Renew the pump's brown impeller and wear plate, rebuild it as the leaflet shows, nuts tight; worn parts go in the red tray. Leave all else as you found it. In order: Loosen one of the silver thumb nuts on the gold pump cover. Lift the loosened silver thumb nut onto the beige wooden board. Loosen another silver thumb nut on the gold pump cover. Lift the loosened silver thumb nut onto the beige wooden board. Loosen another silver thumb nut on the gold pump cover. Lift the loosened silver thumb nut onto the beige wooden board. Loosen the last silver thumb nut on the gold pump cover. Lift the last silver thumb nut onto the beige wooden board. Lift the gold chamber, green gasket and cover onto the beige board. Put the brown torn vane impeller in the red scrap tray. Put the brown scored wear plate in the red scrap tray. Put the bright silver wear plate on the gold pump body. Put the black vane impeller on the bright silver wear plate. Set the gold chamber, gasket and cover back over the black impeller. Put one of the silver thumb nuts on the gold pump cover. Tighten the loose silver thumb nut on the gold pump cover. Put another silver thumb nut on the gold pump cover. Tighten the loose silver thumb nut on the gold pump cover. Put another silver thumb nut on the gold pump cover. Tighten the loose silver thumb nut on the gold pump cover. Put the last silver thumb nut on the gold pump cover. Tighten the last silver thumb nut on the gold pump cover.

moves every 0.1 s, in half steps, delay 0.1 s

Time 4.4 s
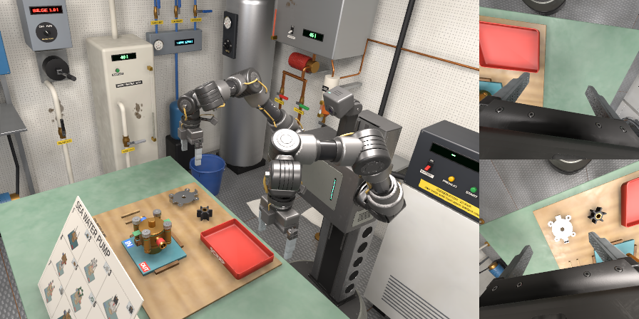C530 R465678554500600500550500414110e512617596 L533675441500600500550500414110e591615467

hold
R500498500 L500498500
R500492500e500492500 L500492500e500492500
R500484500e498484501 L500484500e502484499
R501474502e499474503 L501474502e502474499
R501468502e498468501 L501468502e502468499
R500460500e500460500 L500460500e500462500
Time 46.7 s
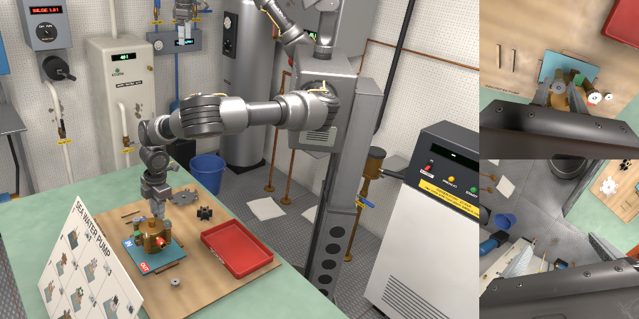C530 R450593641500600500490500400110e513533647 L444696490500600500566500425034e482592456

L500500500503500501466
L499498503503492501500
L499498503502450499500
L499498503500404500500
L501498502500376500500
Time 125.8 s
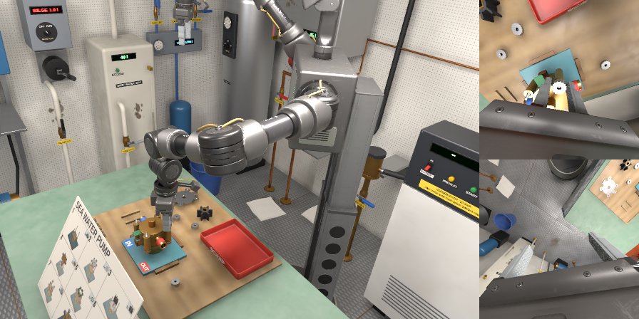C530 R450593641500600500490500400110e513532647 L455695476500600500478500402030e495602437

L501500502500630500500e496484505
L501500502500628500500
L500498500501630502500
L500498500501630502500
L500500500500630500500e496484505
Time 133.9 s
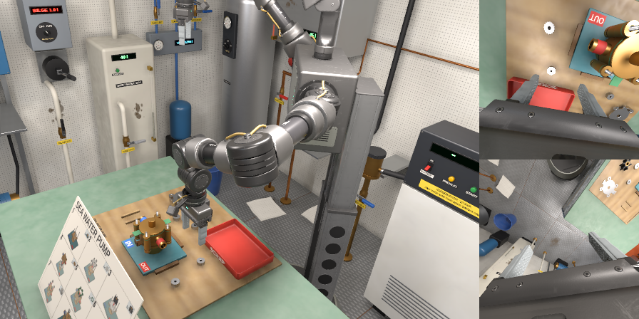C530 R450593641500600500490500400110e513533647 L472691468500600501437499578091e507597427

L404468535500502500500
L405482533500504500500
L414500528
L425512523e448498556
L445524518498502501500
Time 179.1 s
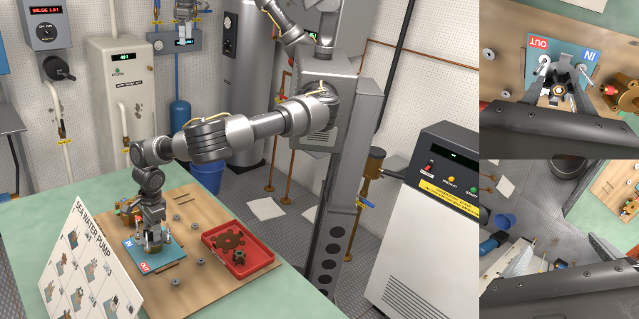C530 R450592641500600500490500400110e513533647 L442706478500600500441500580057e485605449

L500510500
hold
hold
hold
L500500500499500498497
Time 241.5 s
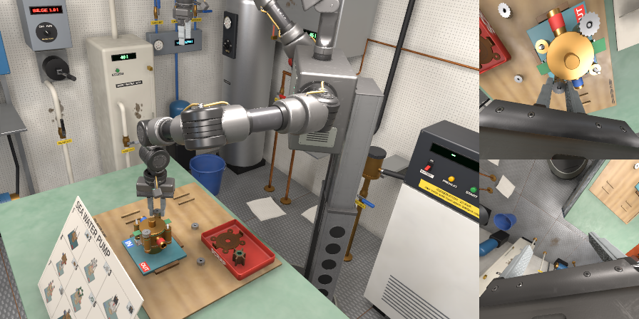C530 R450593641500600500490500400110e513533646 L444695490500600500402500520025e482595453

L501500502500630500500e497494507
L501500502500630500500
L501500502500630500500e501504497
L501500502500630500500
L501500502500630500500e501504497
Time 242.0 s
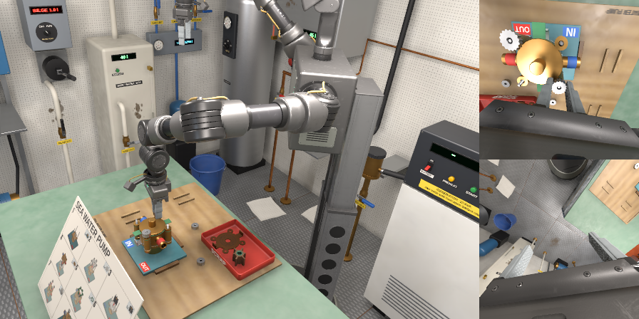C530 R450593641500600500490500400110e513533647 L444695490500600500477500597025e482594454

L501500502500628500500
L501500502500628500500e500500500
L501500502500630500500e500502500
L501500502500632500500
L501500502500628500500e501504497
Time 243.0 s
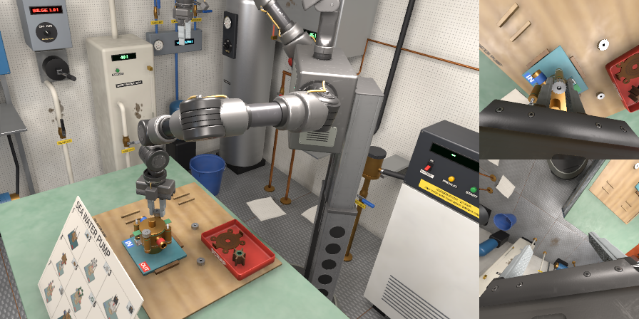C530 R450593641500600500490500400110e513533647 L444696490500600500591500458025e482591456

L501500502500580500500
L501500502500532500500
L501500502500506500500
hold
hold
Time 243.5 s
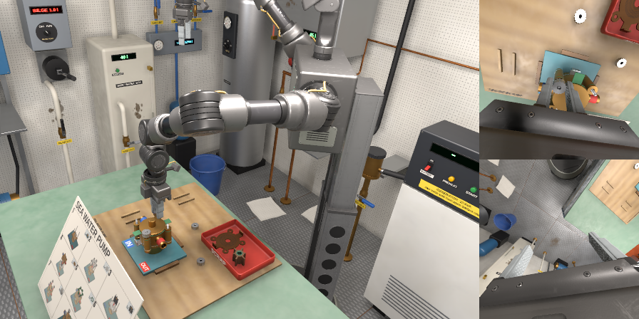C530 R450593641500600500490500400110e513533647 L444696490500600500561500421025e481590456

L501500502500450500510
L501500502500400500505
L500500500500372500500e504518491
L500500500500368500500
L500500500500368500500
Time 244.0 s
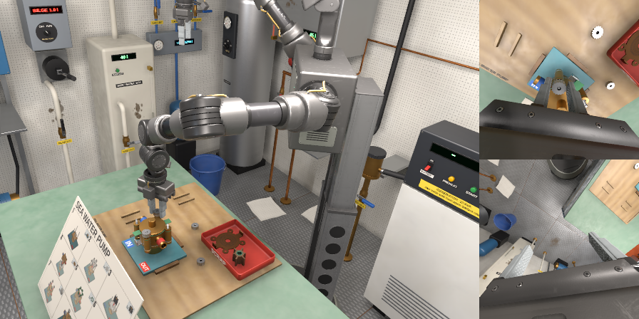C530 R450593641500600500490500400110e513533646 L444696491500600500597500474030e482593455

L500500500500370500500
L499500498500370500500
L500500500500370500500e503516493
L500500500498372501500
L500498500498370501500
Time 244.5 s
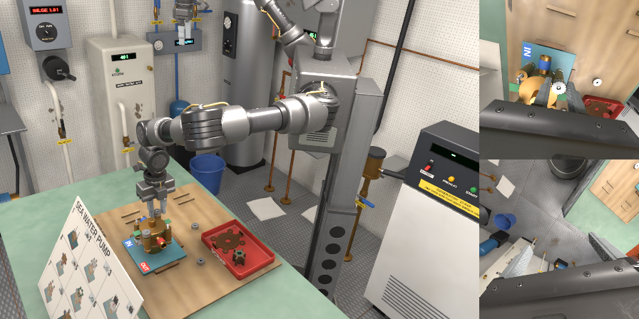C530 R450593641500600500490500400110e513533646 L444696490500600500565500576030e483598452

L502500499500370500500
L502500499500372500500
L500500500500370500500e502516496
L500500500500372500500e499500498
L500500500500370500500
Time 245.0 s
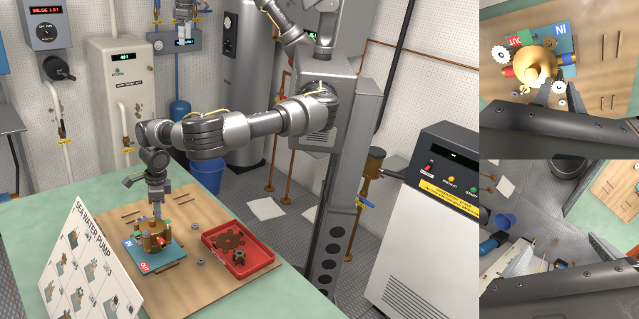C530 R450593641500600500490500400110e513533646 L444696490500600500459500591030e484602451

L501498502500370500500e499500498
L501500502500370500500e498494501
L500500500500372500500
Re502500499 L500500500500372500500e499500503
L500500500500372500500e499494503
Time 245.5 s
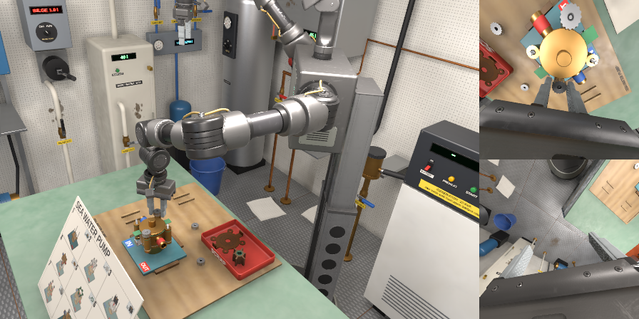C530 R450593641500600500490500400110e513533647 L444696490500600500400500502030e484603451

L501500502500372500500
L501498502500370500500e499498498
L500500500500368500500
L500498500500386500470e500502500
L502500499502470499500
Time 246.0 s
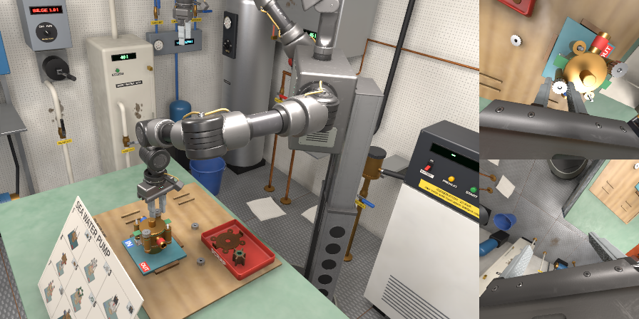C530 R450593641500600500490500400110e513533646 L444696490500600500454500411030e484603451

L500500500500562500500
L501502502500618500500
L501502502500630500500e497482507
Re499502498 L501502502500632500500
L501502502500630500500
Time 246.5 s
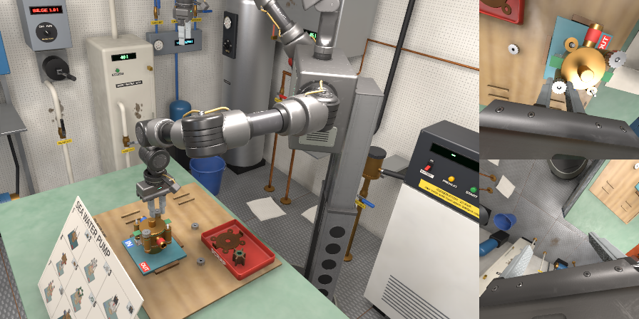C530 R450593641500600500490500400110e513533646 L444695490500600500411500455025e483599452

L501502502500630500500
L501502502500628500500e494480513
L501502502500628500500
L501502502500630500500
L501502502500630500500e500498500
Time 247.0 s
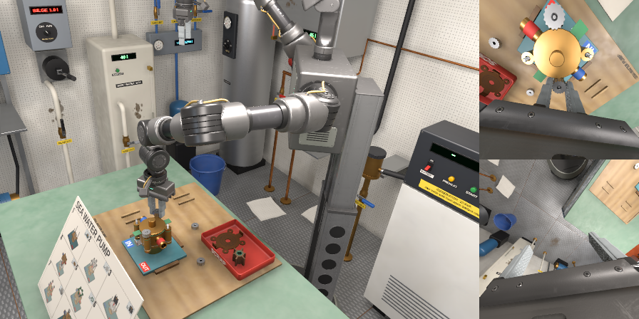C530 R450593641500600500490500400110e513533646 L444695490500600500421500561025e482594454

L501502502500630500500
L501502502500630500500e501504497
L501502502500630500500
L501502502500628500500e501504497
L501502502500632500500
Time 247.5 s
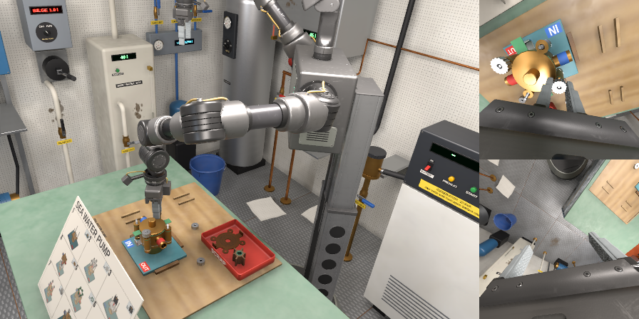C530 R450593641500600500490500400110e513533647 L444696490500600500521500598025e482594454

L501502502500630500500e500502500
L501502502500630500500e500500500
L501502502500630500500
L501502502500630500500e501504497
L501502502500630500500
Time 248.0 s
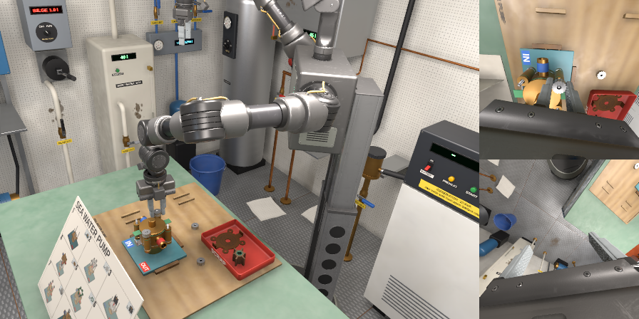C530 R450593641500600500490500400110e513533646 L444696490500600500597500522025e482594454

L501502502500628500500
L501502502500630500500
L501502502500622500500
L501502502500580500500
L501502502502534499500
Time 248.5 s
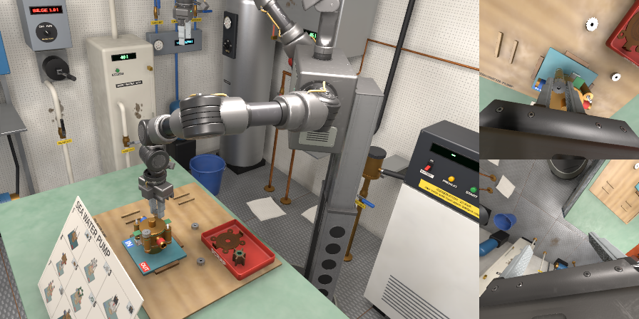C530 R450593641500600500490500400110e513533647 L444696490500600500567500426025e481591456

hold
hold
L501500502500500500500
hold
hold
L501500502500448500510
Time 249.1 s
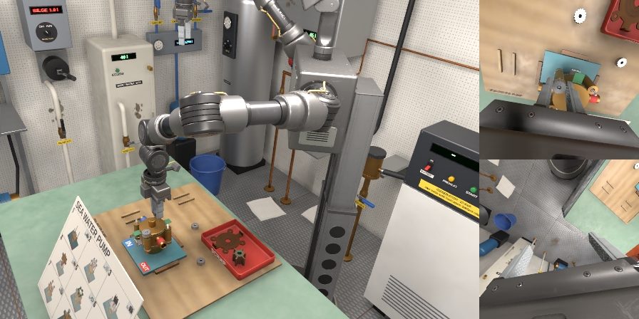C530 R450593641500600500490500400110e513533647 L444696490500600500561500421025e481591456

L501500502500400500505e504512491
L501502502500372500500
L501500502500368500500
L500500500500368500500
L499500498500372500500
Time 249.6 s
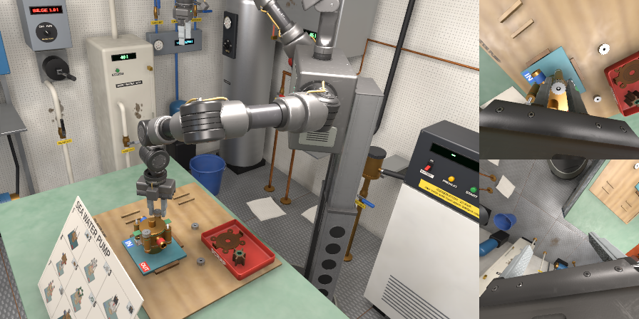C530 R450593641500600500490500400110e513533647 L444696491500600500600500508030e482595454

L500500500500370500500e503514493
L500500500500370500500
L500500500498370501500
L502500499498370501500
L500500500500372500500
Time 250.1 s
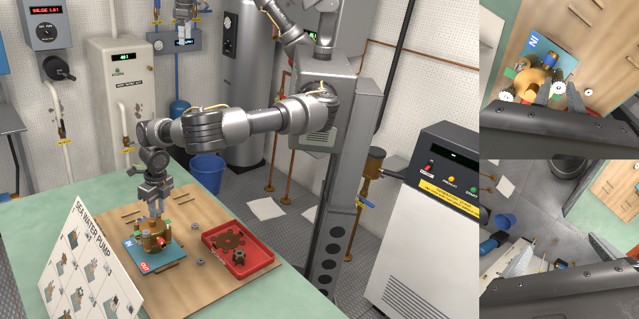C530 R450593641500600500490500400110e513533647 L445696490500600500536500593030e483600452

L500500500500370500500
L500500500500370500500e501512497
L500500500500370500500e500498500
L501500502500372500500
L501500502500372500500e498496501
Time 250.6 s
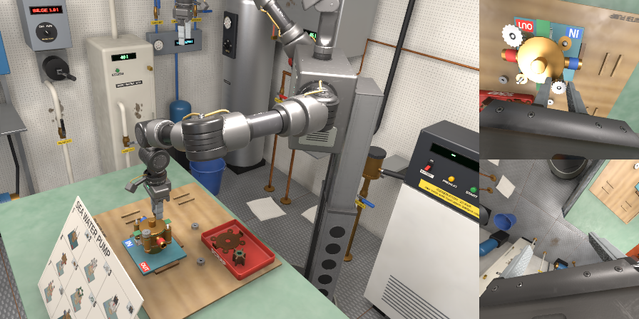C530 R450593641500600500490500400110e513533647 L444696490500600500431500573030e484603451

L500500500500370500500e498494501
L500498500500370500500
Re502500499 L502500499500370500500e499498503
L502500499500372500500
Re503500498 L500498500500372500500e498502501
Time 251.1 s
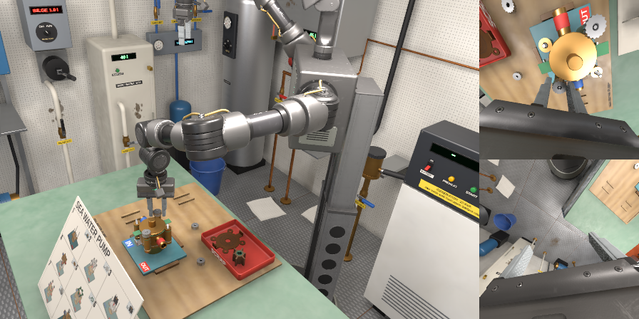C530 R450593641500600500490500400110e513532647 L444696490500600500405500469030e484602451

L501500502500370500500e498498501
L500500500500368500500
L500500500500386500470e500500500
L500500500502470499500
L501498502500564500500e497482507
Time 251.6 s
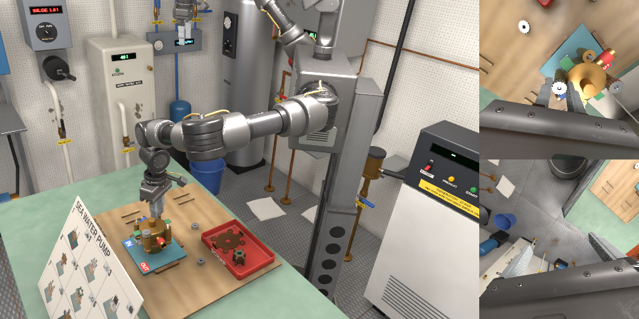C530 R450593641500600500490500400110e513533646 L445696490500600500463500407025e484603451

L501498502500618500500
L501498502500630500500
L501498502500632500500e497478507
L501498502500630500500
L501498502500630500500
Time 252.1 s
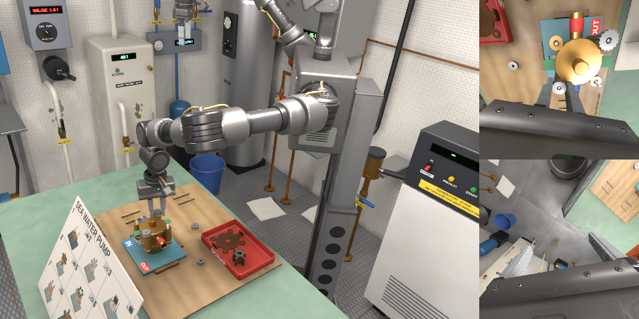C530 R450593641500600500490500400110e513533646 L444696490500600500401500487025e483598453

L501498502500630500500e494478513
L501498502500630500500
L501498502500630500500e497492507
L501498502500630500500
L501498502500630500500e500504500
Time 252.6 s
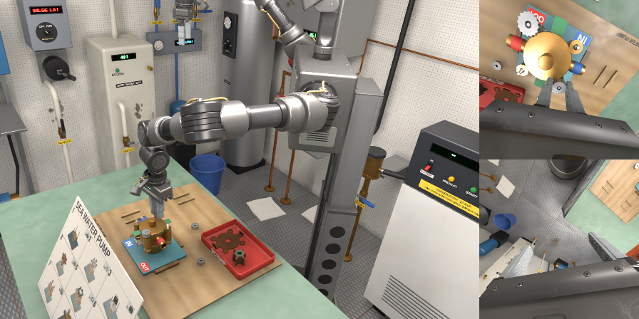C530 R450593641500600500490500400110e513533647 L444696490500600500446500584025e482594454

L501498502500630500500
L501498502500630500500e500502500
L501498502500630500500
L501498502500630500500e500498500
L501498502500628500500e501506497
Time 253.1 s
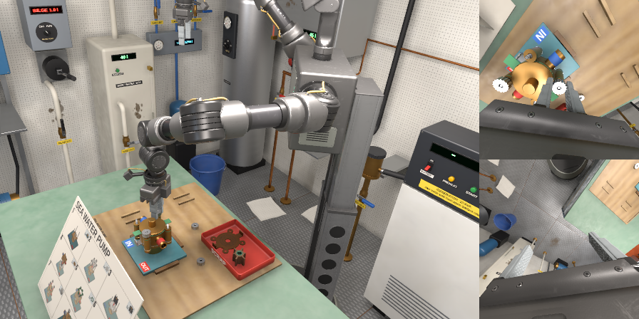C530 R450593641500600500490500400110e513533646 L444696490500600500553500585025e482594454

L501498502500630500500
L501498502500628500500e500500500
L501498502500628500500
L501498502500630500500e500498500
L502498499500626500500
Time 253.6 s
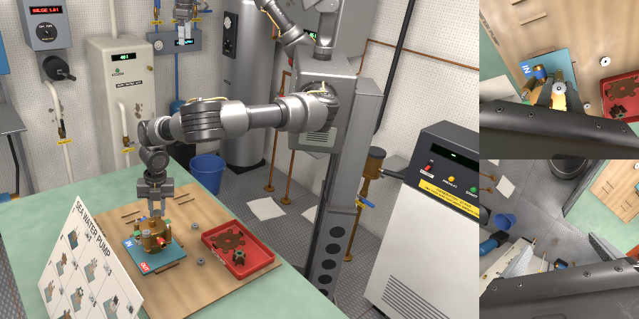C530 R450593641500600500490500400110e513533646 L444696491500600500600500490025e482594454

L502498499500598500500e500502500
L500500500500476500500e500502500
hold
hold
hold
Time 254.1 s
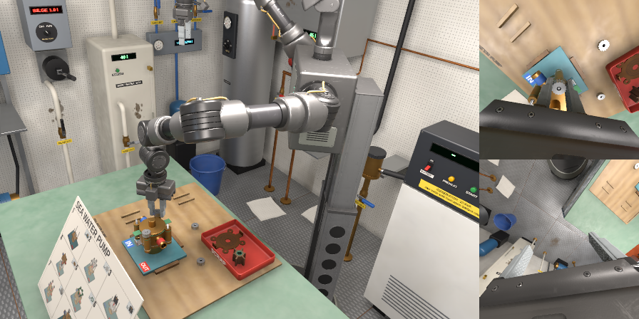C530 R450593641500600500490500400110e513533646 L444696491500600500598500479024e482594454

hold
L500500500500498500510
L500496500500494500500
L500478500500468500500
L503458501500436500505
L510454505500404500500
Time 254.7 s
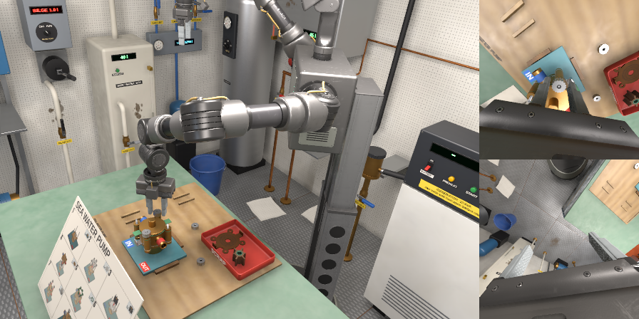C530 R450593641500600500490500400110e513533646 L444692490500600500600500500036e483593453

L522464512500384500500
L541480524500374500500
L562494534499372498500e505508492
L576510542499376498500e501514497
L581522546500380500500e499526498
